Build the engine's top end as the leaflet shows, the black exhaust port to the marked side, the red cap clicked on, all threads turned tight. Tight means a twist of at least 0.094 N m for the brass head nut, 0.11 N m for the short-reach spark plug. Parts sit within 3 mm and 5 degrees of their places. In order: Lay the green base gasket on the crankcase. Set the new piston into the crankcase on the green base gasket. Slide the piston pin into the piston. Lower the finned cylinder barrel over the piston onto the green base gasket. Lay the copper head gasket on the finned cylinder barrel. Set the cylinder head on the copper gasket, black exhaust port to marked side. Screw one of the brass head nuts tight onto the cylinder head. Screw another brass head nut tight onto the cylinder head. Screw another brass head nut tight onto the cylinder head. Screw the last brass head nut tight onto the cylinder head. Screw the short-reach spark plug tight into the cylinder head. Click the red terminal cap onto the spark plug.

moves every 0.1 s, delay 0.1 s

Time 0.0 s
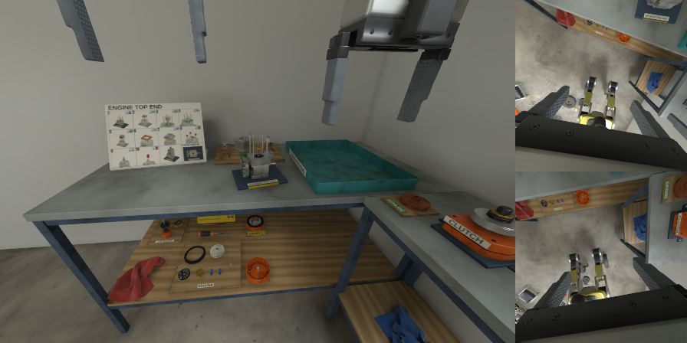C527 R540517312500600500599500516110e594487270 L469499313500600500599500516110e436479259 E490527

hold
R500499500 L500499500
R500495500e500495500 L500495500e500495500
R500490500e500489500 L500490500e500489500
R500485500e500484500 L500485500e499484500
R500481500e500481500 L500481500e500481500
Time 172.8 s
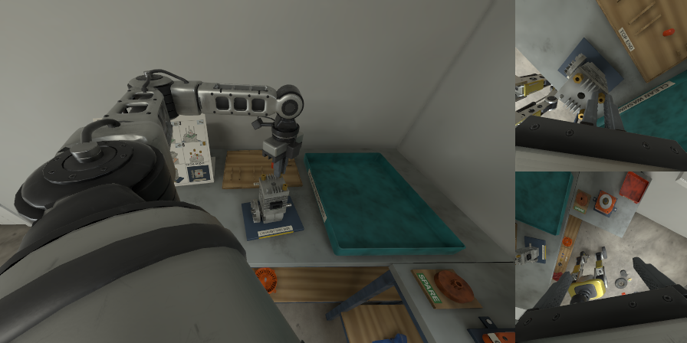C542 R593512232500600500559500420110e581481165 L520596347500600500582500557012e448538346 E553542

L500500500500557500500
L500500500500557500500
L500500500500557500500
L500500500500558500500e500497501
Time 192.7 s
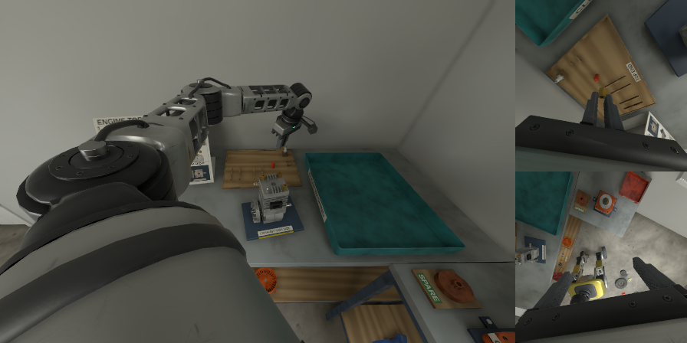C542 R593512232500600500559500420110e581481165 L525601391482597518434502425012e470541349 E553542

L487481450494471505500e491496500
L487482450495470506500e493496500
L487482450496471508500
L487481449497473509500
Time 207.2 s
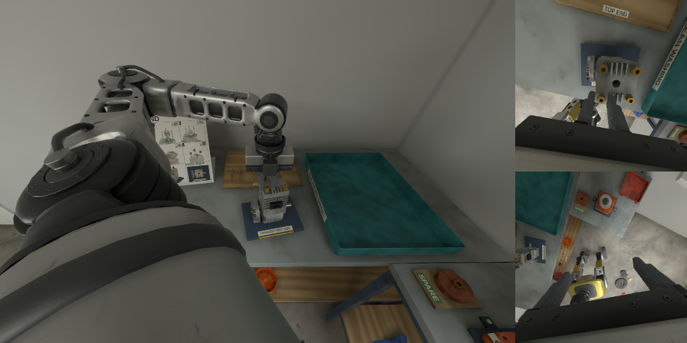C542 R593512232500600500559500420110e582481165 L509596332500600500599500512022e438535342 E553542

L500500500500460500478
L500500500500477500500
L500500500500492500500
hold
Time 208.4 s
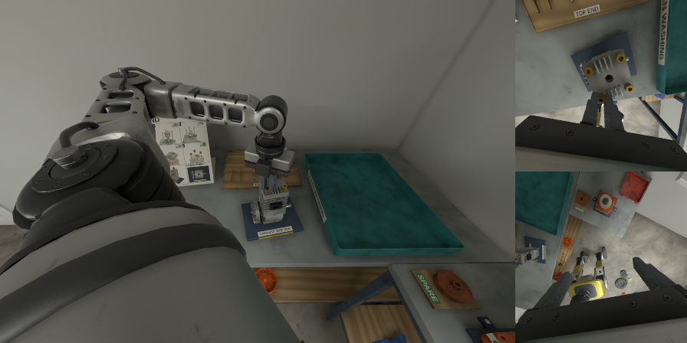C542 R593513232500600500559500420110e582482165 L509597332500600500586500450012e438536342 E553542

Re500501500 L499501500500557501500e501497500
L499501500500557501500
L498501501500557501500
L498501501500558500500
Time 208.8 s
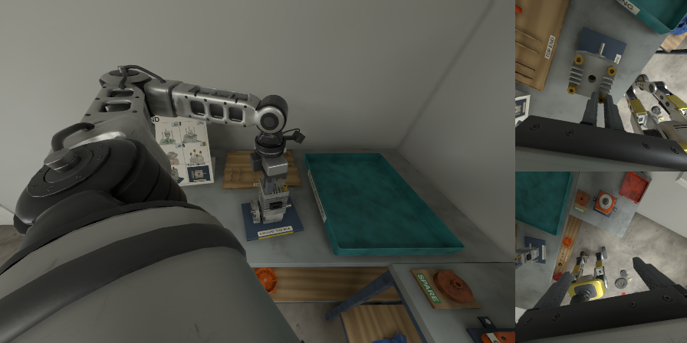C542 R593512232500600500559500420110e582482165 L509596332500600500507500400012e438535342 E553542

L498500501500558500500
L498500502501557500500
L498501502501557501500
L498501502501557501500
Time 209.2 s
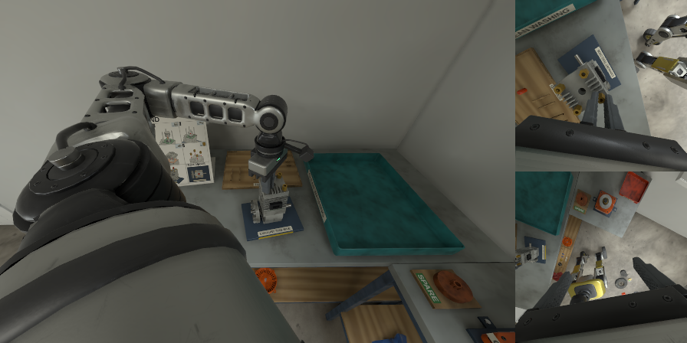C542 R593513232500600500559500420110e582482165 L509596332501600499436500424012e438536342 E553542

L499501502501557500500
Re500501500 L499501503501557500500e500497500
L499501503501557500500
L499501503501557500500
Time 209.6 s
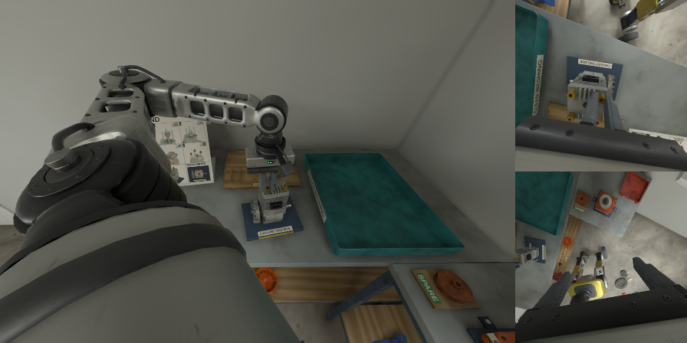C542 R593512232500600500559500420110e582482165 L509596332500600500400500500012e438535342 E553542

L500501503501557500500
L500501503501557500500
L500501503500557499500
L500501503500557499500
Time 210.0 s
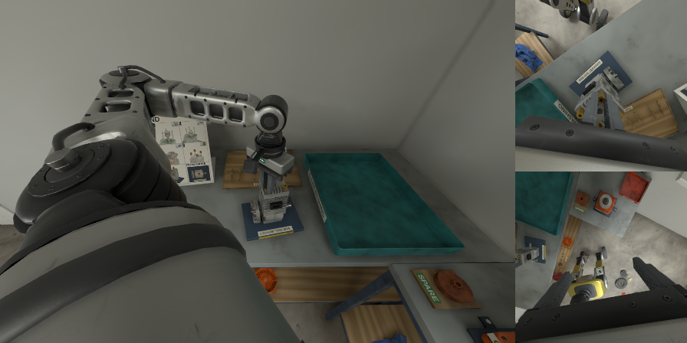C542 R593512232500600500559500420110e582482165 L509596332500600500436500577012e438535342 E553542

L501501502501553500500
L501500502501533500500
hold
L501500502500502499500
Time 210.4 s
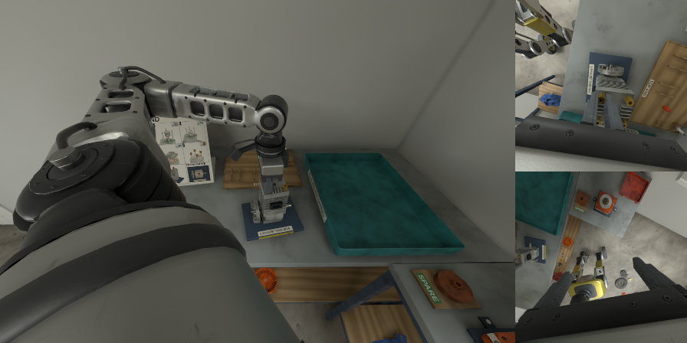C542 R593512232500600500559500420110e582482165 L509596332499600500492500600012e438536342 E553542

hold
hold
L501500502501499500510
L501500502501499500509
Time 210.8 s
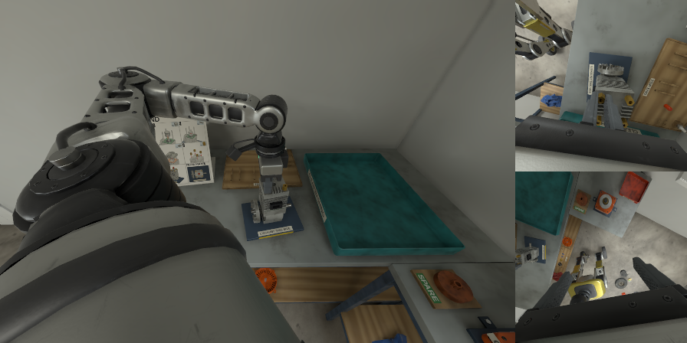C542 R593512232500600500559500420110e582482165 L509596332500600500493500600014e438536342 E553542

hold
hold
L500500499500496500500
L500500499500477500500
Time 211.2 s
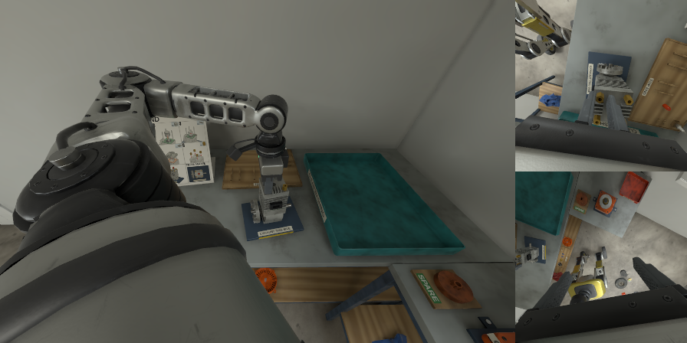C542 R593512232500600500559500420110e582482165 L509596332500600500492500600021e438536342 E553542

L500500500500457500500
L500500500500448500500
L500500500500446500500
L500499500500446500500
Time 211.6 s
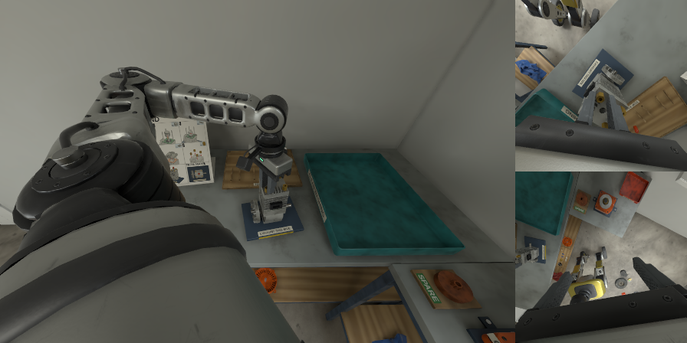C542 R593512232500600500559500420110e582482165 L509596332500600500434500575021e438536342 E553542

L500500500500446500500
L500500500500446500500
L500500500500446500500
L500500500500446500500
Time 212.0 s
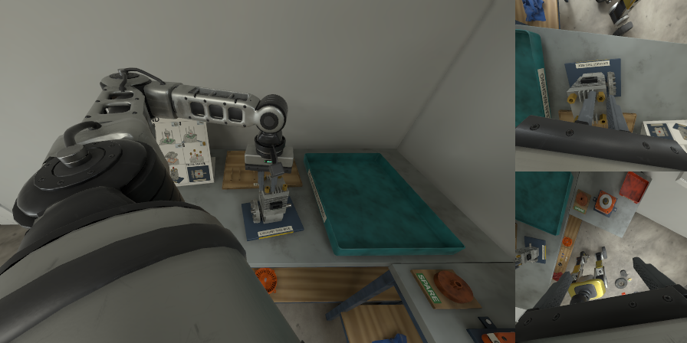C542 R593512232500600500559500420110e582482165 L509596332500600500400500503021e438537342 E553542

L500500500500446500500
Re500500500 L500500500500446500500e501497500
L500500500500446500500
L501500500500446500500
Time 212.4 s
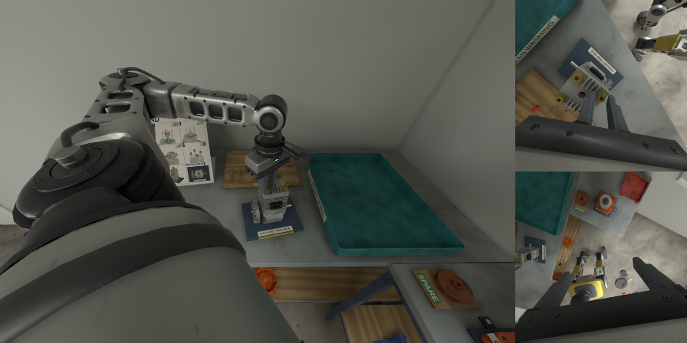C542 R593512232500600500559500420110e582482165 L509596332500600500438500422021e438536342 E553542

L500500500500446501500
L500500500500446501500
L500500500500446500500
L500500500500446500500
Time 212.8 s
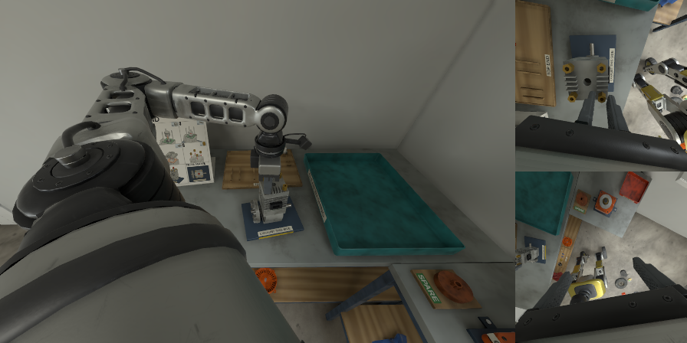C542 R593512232500600500559500420110e582482165 L509596332500600500505500400021e438536342 E553542

L500500500500446500500
L500500500500446500500
L500500500500446500500
L500500500500446500500e500497500
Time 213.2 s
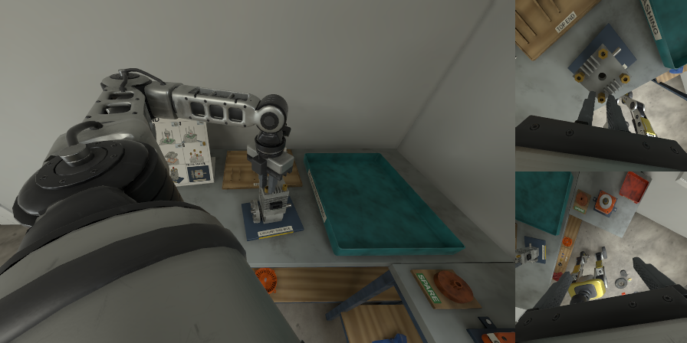C542 R593512232500600500559500420110e582482165 L509596332500600500583500444021e438537342 E553542

L500500500500446500500
L500500500500446500500
L500500500500447500500
L500500500500452500500
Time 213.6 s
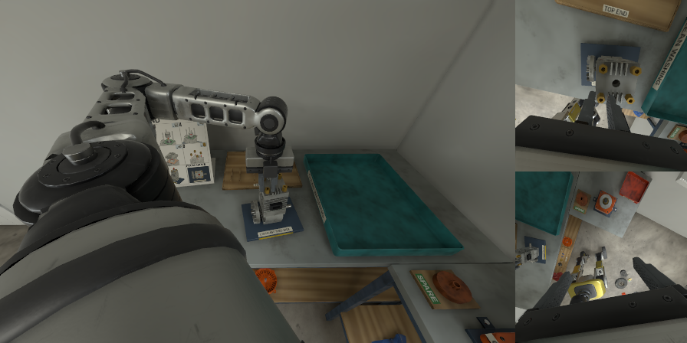C542 R593513232500600500559500420110e582482165 L509597332500600500599500512021e438537342 E553542

L500500500500461500479
L500500500500477500500
hold
L500500500500499500500
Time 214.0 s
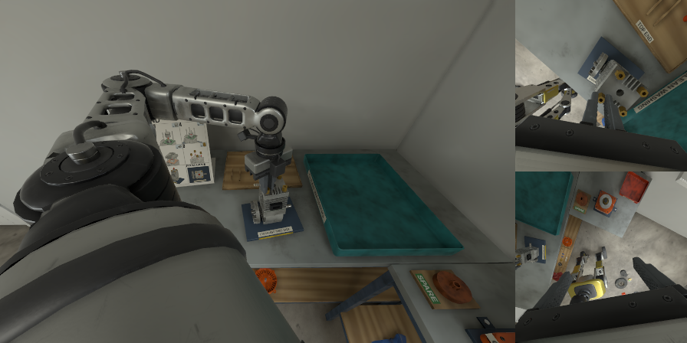C542 R593513232500600500559500420110e582482165 L509597332500600500583500556012e438537342 E553542

L500500500500504500500
L500500500500524500500
L500500500500546500500
L500500500500556500500
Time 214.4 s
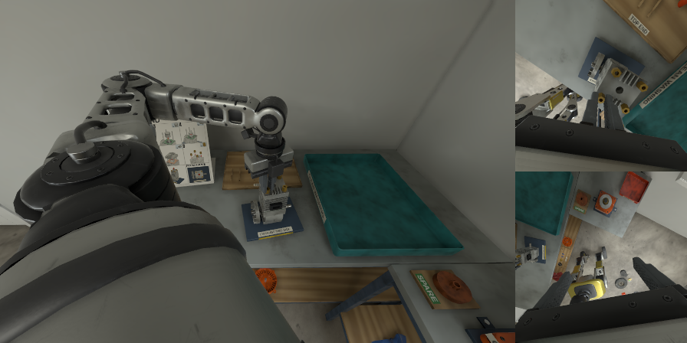C542 R593513232500600500559500420110e582482165 L509597332500600500597500524012e438538342 E553542

L500500500500557500500
L500500500500557500500
Re500501500 L499500500500557500500e500497500
L499500500500557500500
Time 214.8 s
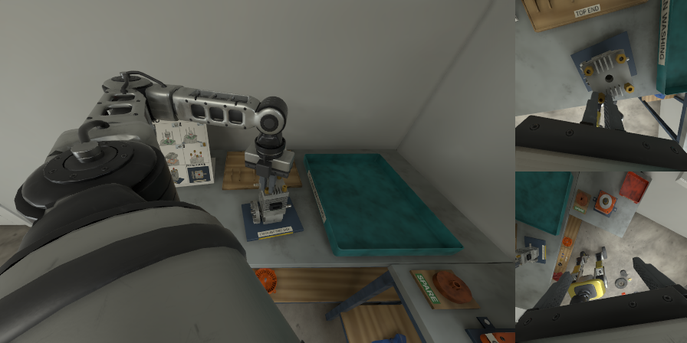C542 R593513232500600500559500420110e582482165 L509597332500600500587500450012e438538342 E553542

L499500500500557500500
L499500500500558500500
L498500501500558500500
L498500501501557501500
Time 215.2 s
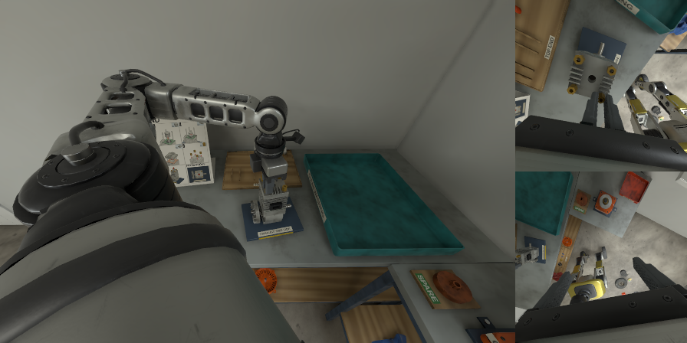C542 R593513232500600500559500420110e582482165 L509597332501600499517499401012e438537342 E553542

L498500501501557501500
L498500502501557500500
L498500502500557500500
L498500502501557500500
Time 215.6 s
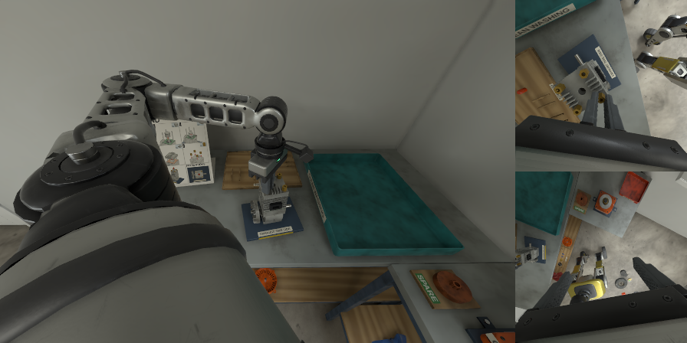C542 R593513232500600500559500420110e582482165 L509597332501600499436500423012e438537342 E553542

Re500501500 L499500502501557500500e501497500
L499500503501557500500
L499500503501557500500
L499500503501557500500
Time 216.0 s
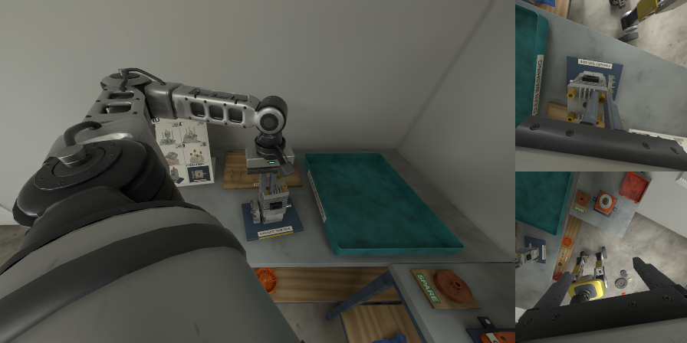C542 R593513232500600500559500420110e582482165 L509597332500600499401500511012e438537342 E553542

L500500503501557500500
L500500503501557499500
L500500503501557499500
L500500502501557499500
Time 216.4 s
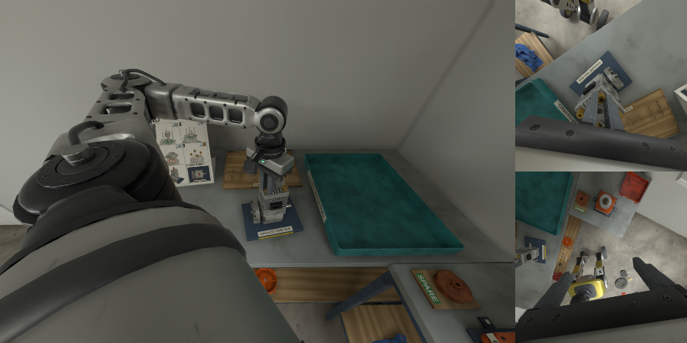C542 R593513232500600500559500420110e582482165 L509597332500600499436500577012e438537342 E553542

L501500502501553500500
L501500502500533500500
L501500502500512499500
hold
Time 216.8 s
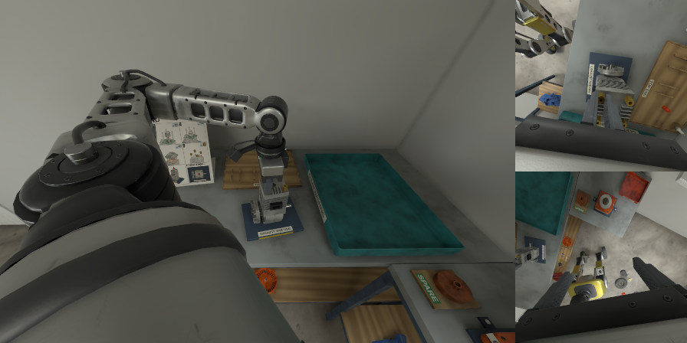C542 R593513232500600500559500420110e582482165 L509597332500600500493500600012e438537342 E553542

hold
L501500502501499500510
L501500502501499500509
hold
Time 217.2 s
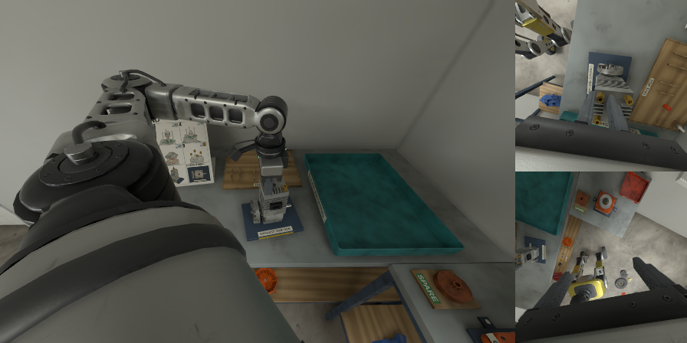C542 R593513232500600500559500420110e582482165 L509597332500600500493500600022e438537342 E553542

hold
L500500499500496500500
L500500499500477500500
L500500500500457500500
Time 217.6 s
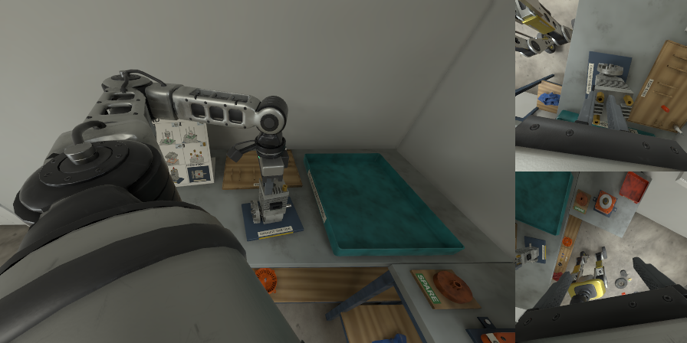C542 R593513232500600500559500420110e582482165 L509597332500600500485500599021e438537342 E553542

L500500500500448500500
L500500500500446500500
L500499500500446500500
L500500500500446500500
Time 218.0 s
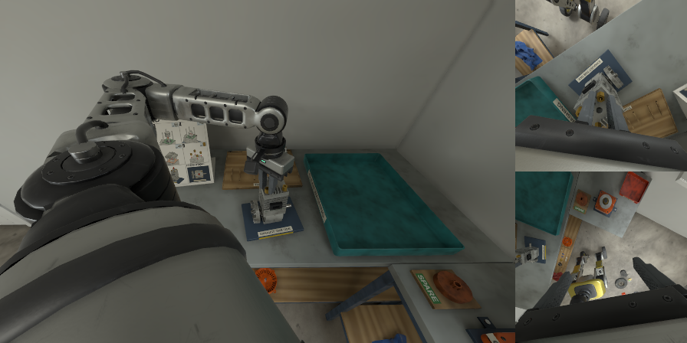C542 R593513232500600500559500420110e582482165 L509597332500600500420500560021e438538342 E553542

L500500500500446500500
L500500500500446500500
L499500500500446500500
L500500500500446500500
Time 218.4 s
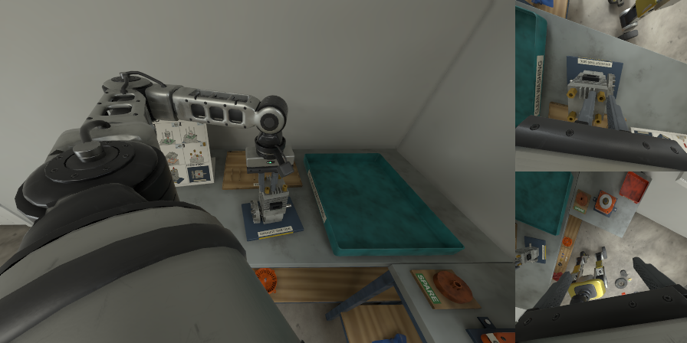C542 R593513232500600500559500420110e582482165 L509597332500600500402500482021e438538342 E553542

L500500500500446500500
L500500500500446500500e500497501
L500500500500446500500
L500500500500446500500
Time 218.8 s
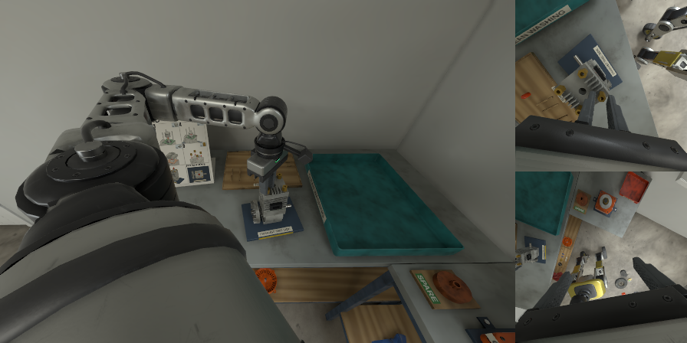C542 R593513232500600500559500420110e582482165 L509597332500600500446500416021e438538342 E553542

L500500500500446500500
L500500500500446500500
L500500500500446500500
L500500500500446500500
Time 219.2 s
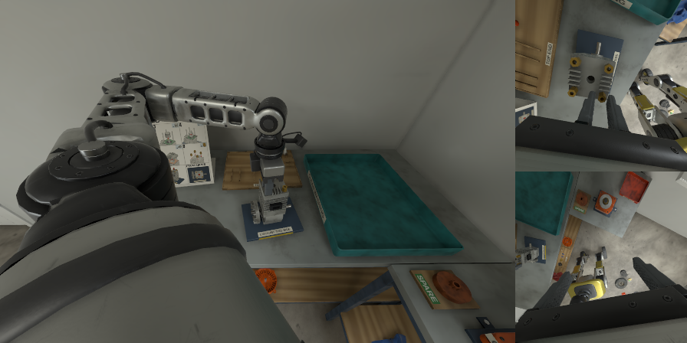C542 R593513232500600500559500420110e582482165 L509597332500600500525500403021e438538342 E553542

L500500500500446500500
L500500500500447500500
L500500500500447500500
L500500500500446500500
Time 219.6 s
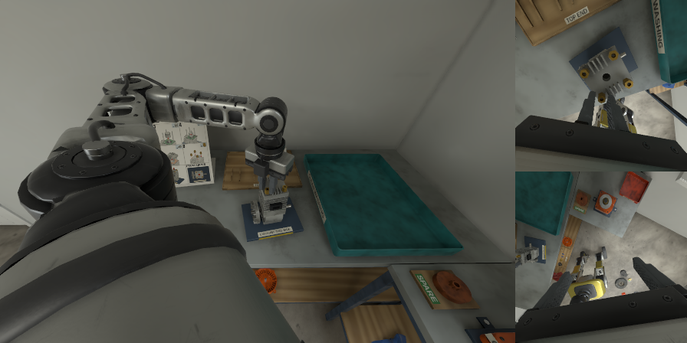C542 R593513232500600500559500420110e582482165 L509597332500600500588500452021e438539342 E553542

L500500500500446500500
Re500501500 L500500500500447500500e500497500
L500500500500452500500
L500500500500460500479
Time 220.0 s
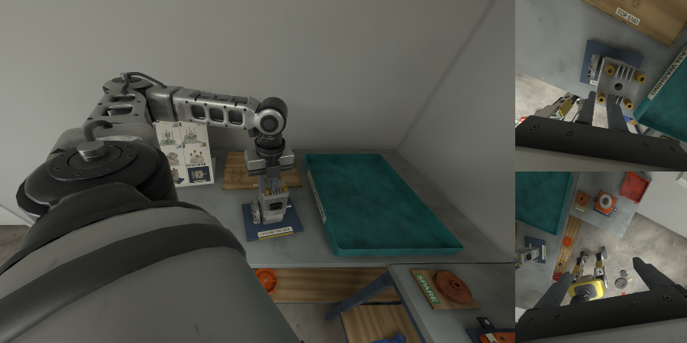C542 R593513232500600500559500420110e582482165 L509597332500600500595500530021e438538342 E553542

L500500500500477500500
L500500500500492500500
hold
L500500500500504500500
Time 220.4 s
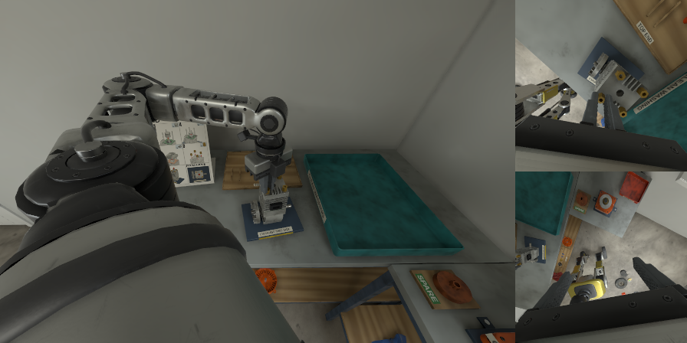C542 R593513232500600500559500420110e582482165 L509597332500600500582500557012e438538342 E553542

L500500500500525500500
L500500500500546500500
L500500500500555500500
L500500500499557500500
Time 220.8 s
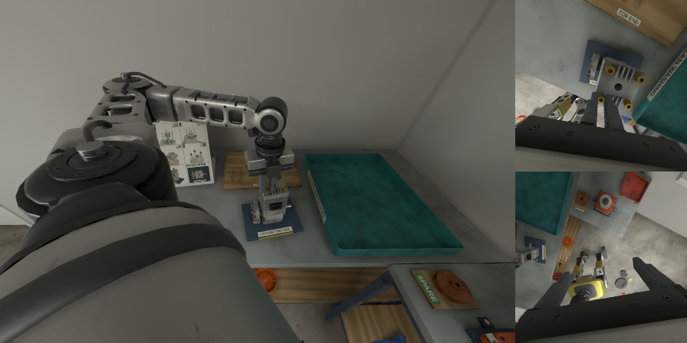C542 R593513232500600500559500420110e582482165 L509597332500600500599500513012e438538342 E553542

L500500500499558500500
L499500500500557500500
L499500500500557500500
L499500500500557500500
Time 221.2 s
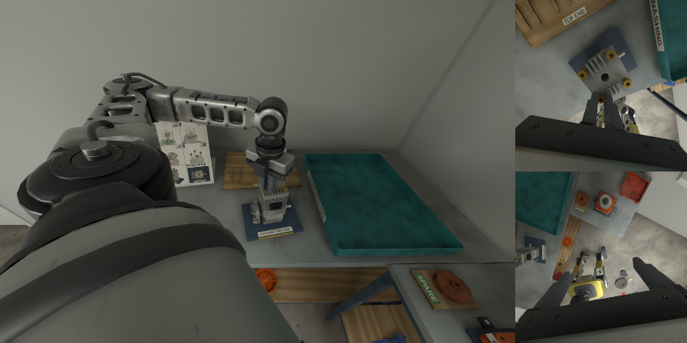C542 R593513232500600500559500420110e582482165 L509597332500600500574500433012e438539342 E553542

Re500501500 L499500500500557500500e500496500
L498500501500558500500
L498500501500558500500
L498500501500557500500
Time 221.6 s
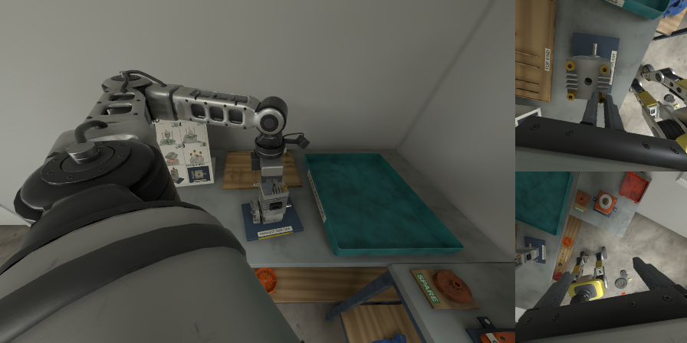C542 R593513232500600500559500420110e582482165 L509597332500600500484500401012e438538342 E553542

L498500502501557500500
L498500502501557500500
L498500502501557501500
L499500502501557500500
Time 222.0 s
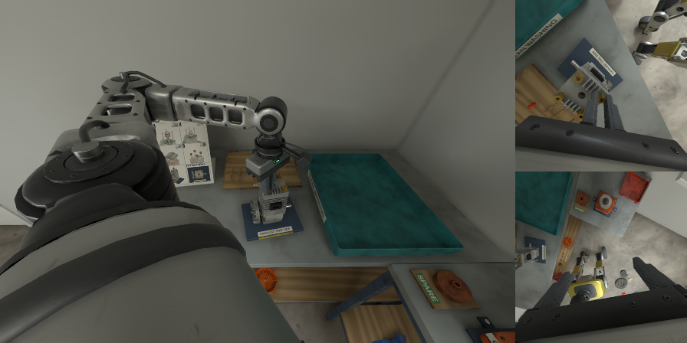C542 R593513232500600500559500420110e582482165 L509597332500600499421500439012e438538342 E553542

L499500503501557500500
L499500503501557500500
L499500503501557500500
L500500503501557500500
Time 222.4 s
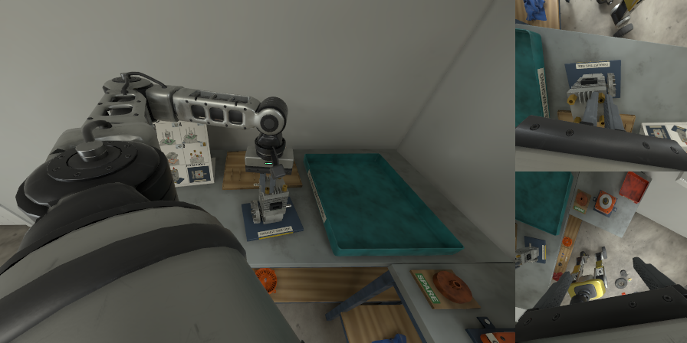C542 R593513232500600500559500420110e582482165 L509597331500600499402500522012e438538342 E553542

L500500503501557499500
Re500501500 L500500503501557499500e499496500
L500500503500557499500
L501500502500553500500
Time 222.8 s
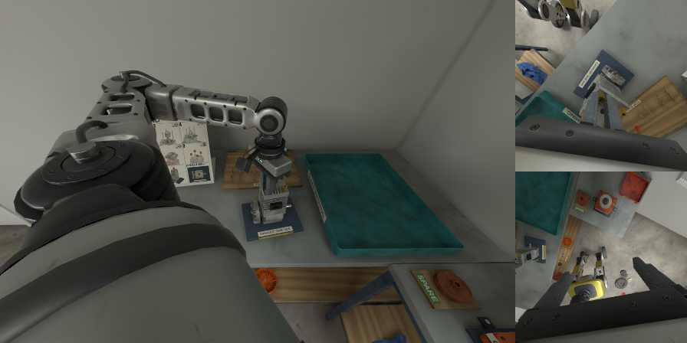C542 R593513232500600500559500420110e582482165 L509597332500600499464501593012e438537342 E553542

L501500502501533500500
hold
hold
L501500502500500499500
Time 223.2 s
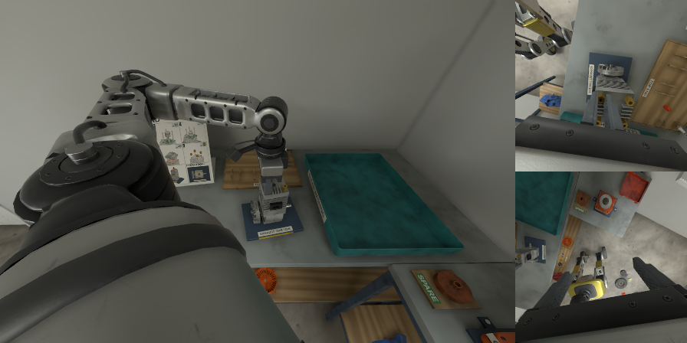C542 R593513232500600500559500420110e582482165 L509597332499600500493500600012e438537342 E553542

hold
hold
L501500502501499500510
hold
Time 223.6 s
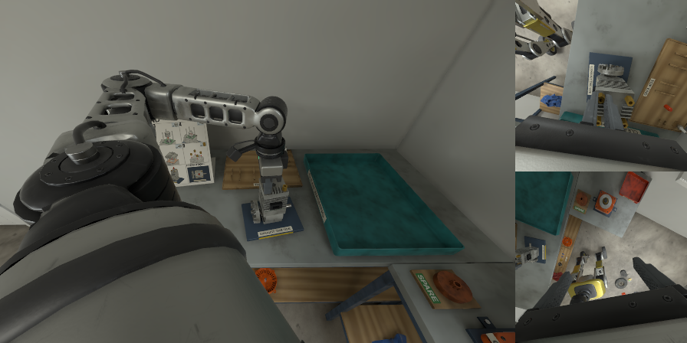C542 R593513232500600500559500420110e582482165 L509597332500600500493500600017e438537342 E553542

L501500501
hold
L500499499500496499500
L500499500500477499500
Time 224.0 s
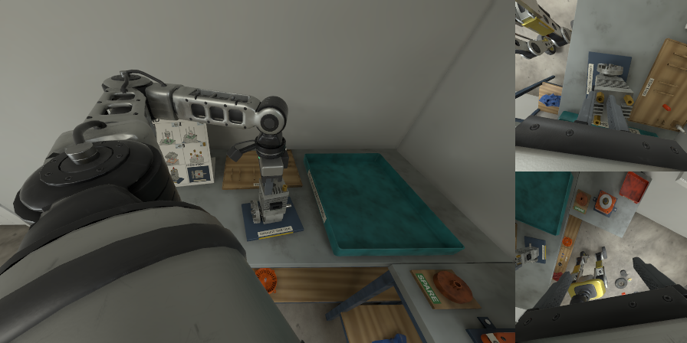C542 R593513232500600500559500420110e582482165 L509597332500600500492500600022e438537342 E553542

L500499500500457500500
L500500500500448500500
L500500500500446500500
L500500500500446500500
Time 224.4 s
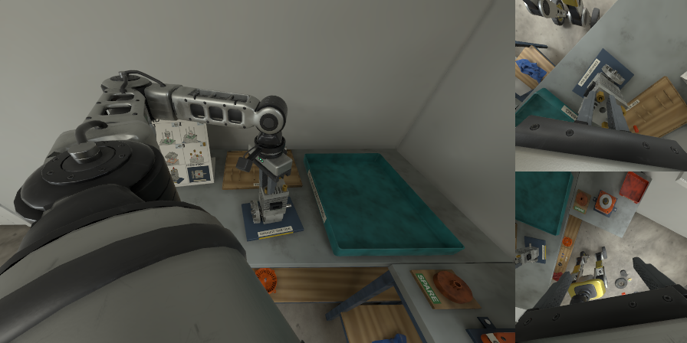C542 R593513232500600500559500420110e582482165 L509597332500600500427500568022e438538342 E553542

L500500500500446500500
L500500500500446500500
L500500500500446500500
L500500500500446500500
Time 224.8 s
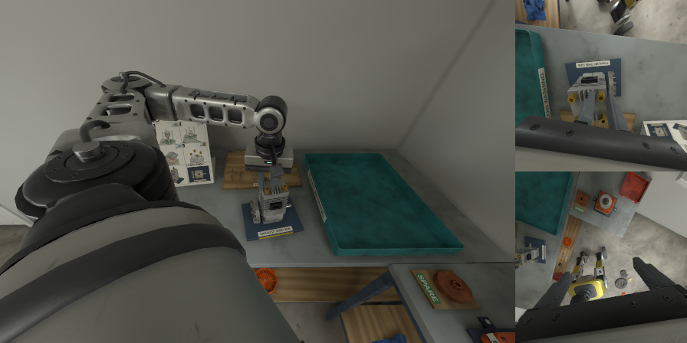C542 R593513232500600500559500420110e582482165 L509597332500600500400500503022e438538342 E553542

L500500500500446500500
Re500500500 L500500500500446500500e501497500
L500500500500446500500
L500500500500446500500
